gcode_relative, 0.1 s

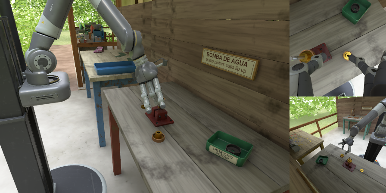R 537 -297 999, 39 -23 -89, -51 -86 0, 64, tips 0 -45 176, 30 125 157, 0 43 178, -30 124 158. Camera 184 -966 1334, 36 85 -40, 92 -38 1

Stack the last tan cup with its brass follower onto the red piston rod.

G91 G1 X-6.0 Y-11.2 Z-17.9 A0.1 B0.2 C-1.1 S64.8
